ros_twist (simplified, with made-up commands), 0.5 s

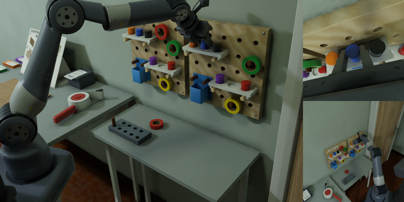R 479 -548 425, 61 -37 -70, -52 -85 0, 31. Camera -618 -588 793, 85 20 -48, 19 -98 -8

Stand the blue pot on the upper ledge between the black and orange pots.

twist: {linear: {x: 0.000, y: 0.001, z: -0.010}, angular: {x: -0.01, y: 0.00, z: 0.00}}
gripper: {position: 0.000}
